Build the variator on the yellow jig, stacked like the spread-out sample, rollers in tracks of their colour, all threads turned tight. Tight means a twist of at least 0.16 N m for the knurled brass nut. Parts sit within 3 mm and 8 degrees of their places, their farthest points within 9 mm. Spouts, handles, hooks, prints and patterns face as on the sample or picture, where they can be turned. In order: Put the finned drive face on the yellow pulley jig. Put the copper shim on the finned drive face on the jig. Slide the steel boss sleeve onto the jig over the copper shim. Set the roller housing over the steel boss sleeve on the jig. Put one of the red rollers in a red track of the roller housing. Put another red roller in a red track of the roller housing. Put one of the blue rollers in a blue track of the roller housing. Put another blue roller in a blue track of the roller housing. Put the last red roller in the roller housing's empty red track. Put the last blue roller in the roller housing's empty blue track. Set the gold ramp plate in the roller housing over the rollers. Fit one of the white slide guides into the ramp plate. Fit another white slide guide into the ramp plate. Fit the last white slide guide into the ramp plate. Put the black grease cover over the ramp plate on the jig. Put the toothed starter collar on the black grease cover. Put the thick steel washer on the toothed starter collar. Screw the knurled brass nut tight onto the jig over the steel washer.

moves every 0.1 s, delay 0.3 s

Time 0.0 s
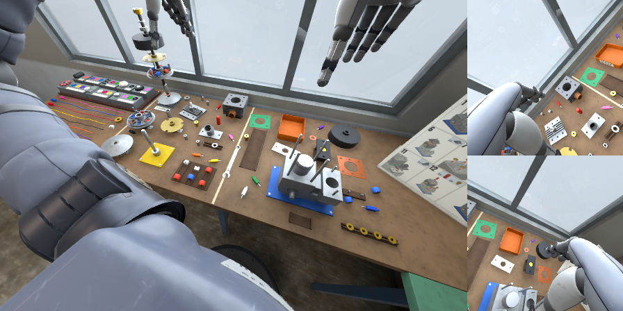C552 R542526322500600500558500582096t515488623i521606624m504606625r487607622l472604602e589493250 L462531373500600500442500418096t515512623i521394624m504394625r487393622l472396602e393528317 E535552

hold
R500498500 L500497500
R500492500e500492500 L500492500e500492500
R500484499e500483500 L500484500e500484500
R500477499e500478500 L500477499e500478500
R500473499e499477500 L500473499e501473499
R500474500e499477500 L501474499e501474499
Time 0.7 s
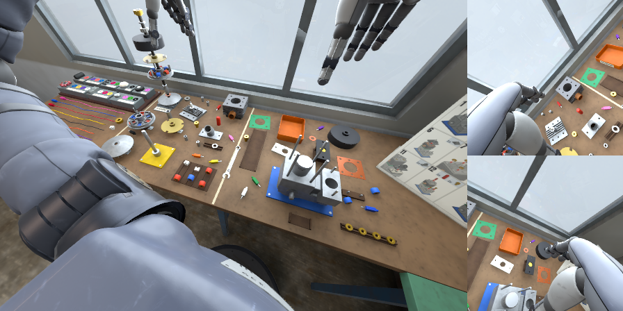C552 R542526322500600500558500582096t515488623i521606624m504606625r487607622l472604602e589493250 L462530373500600500442500418096t515512623i521394624m504394625r487393622l472396602e393527317 E535552

R500477500e499478500 L501477500e500477500
R500480500e500479500 L500480500e500480500
R500480500e500479500 L500480500e500480500
R500480500e501479500 L500480500e500481500
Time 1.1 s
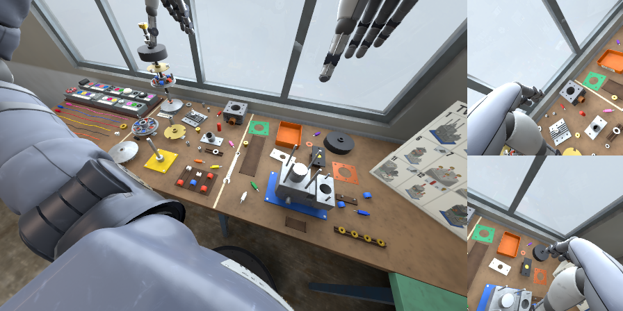C552 R542525322500600500558500582096t515488623i521606624m504606625r487607622l472604602e588494250 L462529373500600500442500418096t515512623i521394624m504394625r487393622l472396602e393527317 E535552

R501481500e501479500 L500481500e500481501
R501485500e502481501 L500485499e499486501
Re502489501 L500492499
R500499500
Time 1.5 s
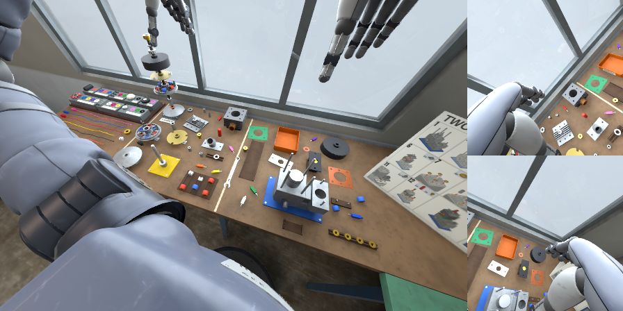C552 R542525322500600500558500582096t515488623i521606624m504606625r487607622l472604602e588492250 L462529373500600500442500418096t515512623i521394624m504394625r487393622l472396602e393526317 E535552

R500500500
hold
hold
hold
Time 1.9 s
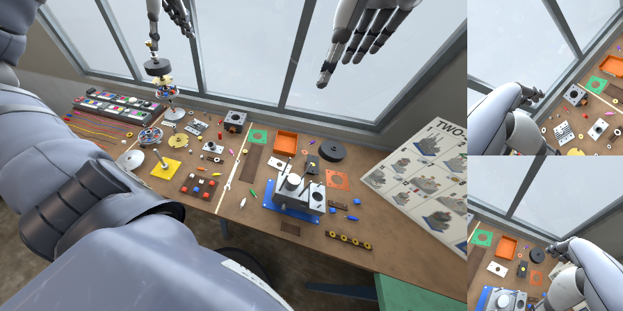C552 R542527322500600500558500582096t515488623i521606624m504606625r487607622l472604602e589493250 L462531373500600500442500418096t515512623i521394624m504394625r487393622l472396602e393528317 E535552

Lt500502499i500497498m500499499
Lt500509496i500489495m500493497r500497498l500499499
Lt500516491i500481488m500485491r500489494l499493495
L500500500t498519487i500480486m500484489r500485491l499489492
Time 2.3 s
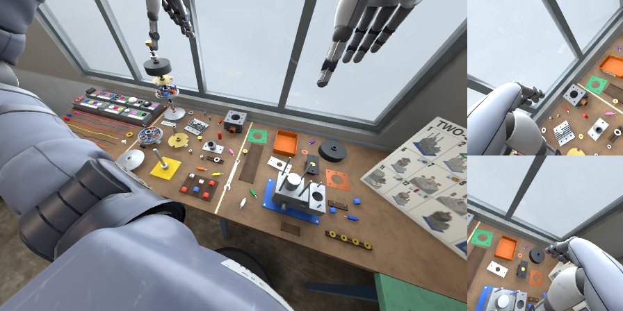C552 R542527322500600500558500582096t515488623i521606624m504606625r487607622l472604602e589493250 L462531373500600500442500418096t515513623i521394624m504394625r487393622l472396602e393528317 E535552

Lt500515488i500489491m500485488r500485489l498482484
Lt499508492i500492492m500489491
Lm500494495r500493494
Lt500501498r500494495
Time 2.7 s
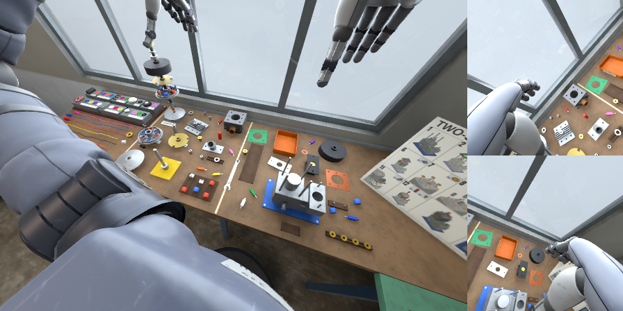C552 R542527322500600500558500582096t515488623i521606624m504606625r487607622l472604602e589493250 L462531373500600500442500418096t514533610i521374611m504376613r487378612l471385594e393528317 E535552

Lt501501499l499497496
B500500505
Ll499497496 B500500514
B500500527
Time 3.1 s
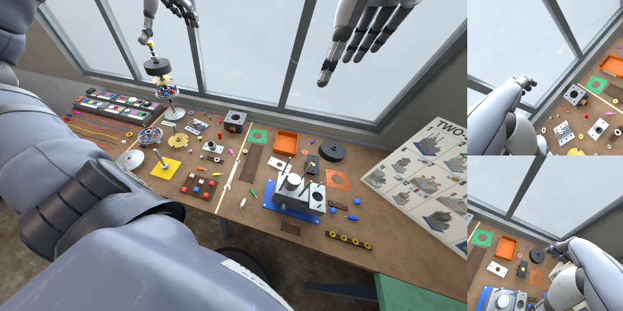C552 R542527322500600500558500582096t515488623i521606624m504606625r487607622l472604602e589493250 L462531373500600500442500418096t514536606i521370607m504370608r487370606l471380589e393528317 E535552

L498500500l499497496 B500500539
B500500550
R498500500 Ll499497496 B500500558
R498500500 L499499499 B500500565
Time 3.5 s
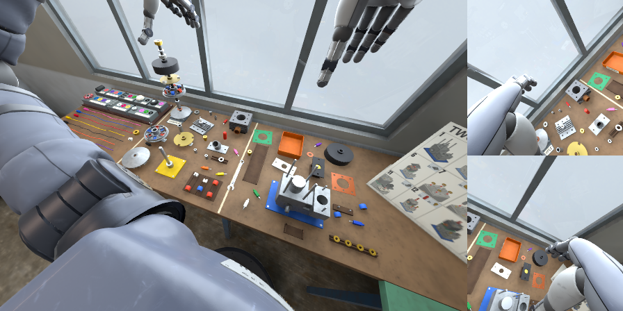C552 R542527322500600500558500582096t515488623i521606624m504606625r487607622l472604602e588493250 L462531373500600500442500418096t515536606i521370607m504370608r487369604l471379588e392528317 E535552

L499499499l499497496 B500500571
Ll499497496 B500500576
B500500578
Ll499497496 B500500578
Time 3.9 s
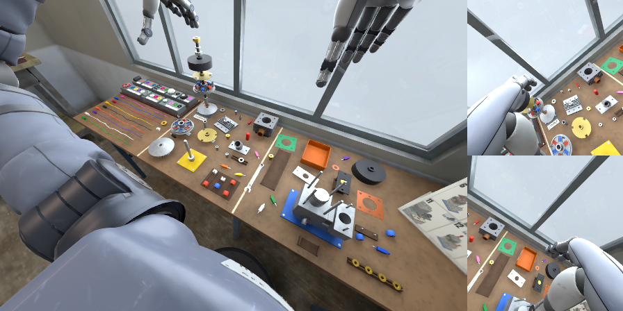C552 R542527322500600500558500582096t515488623i521606624m504606625r487607622l472604602e588493250 L461531373500600500442500418096t515536606i521370607m504370608r487369604l470378588e393528317 E535552

Ll499497496 B500500576
B500500572
B500500566
B500500559
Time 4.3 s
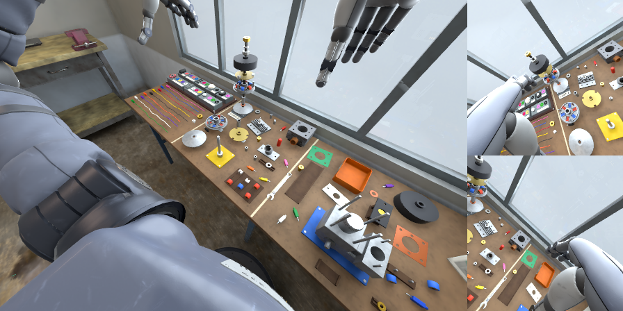C552 R542527322500600500558500582096t515488623i521606624m504606625r487607622l472604602e589493250 L461531373500600500442500418096t515536606i521370607m504370608r487369604l470378587e393528317 E535552

B500500551
B500500541
L502500500 B500500529
R502500499 B500500517
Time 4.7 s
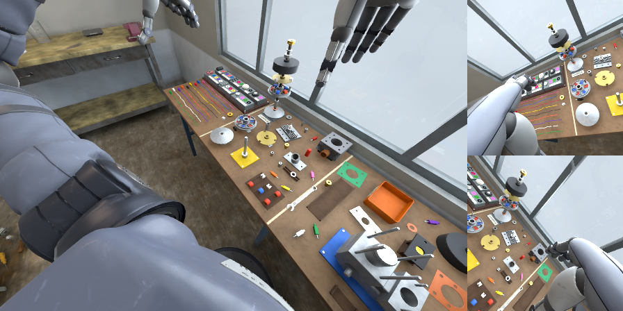C552 R542527322500600500558500582096t515488623i521606624m504606625r487607622l472604602e589493250 L461531373500600500442500418096t515536606i521370607m504370608r487369604l470377586e393528317 E535552

R503500499 L503500500
hold
hold
hold
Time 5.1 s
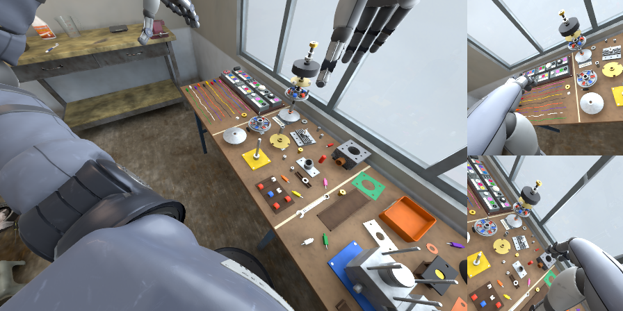C552 R542527322500600500558500582096t515488623i521606624m504606625r487607622l472604602e589493250 L462531373500600500442500418096t515536606i521370607m504370608r487369604l470377586e393528317 E535552

hold
hold
L500500500
L500502501500500499500
